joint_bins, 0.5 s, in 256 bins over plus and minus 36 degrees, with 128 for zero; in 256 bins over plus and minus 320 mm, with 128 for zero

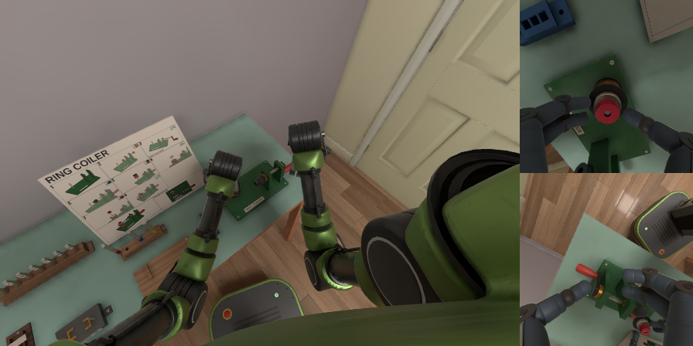R joints 5 3 130 -19 -97 -158, 473 -289 155, 0 0 -100, -82 57 0, 37, tips 0 -27 129, 12 27 131, -12 27 131. L joints -36 14 100 -18 -78 -154, 522 -57 69, 0 0 -100, 99 -14 0, 41, tips 0 30 129, 12 -27 130, -12 -29 130. Torso joints 600. Base. Camera 99 -23 792, 51 -17 -84, -32 -95 0

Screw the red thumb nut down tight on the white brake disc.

128 128 128 128 128 128 76 128 128 128 128 128 128 128 128 128 121 140 112 81 87 213 78 128 128 128 128 128 128 128 129 128 128 128 128 128
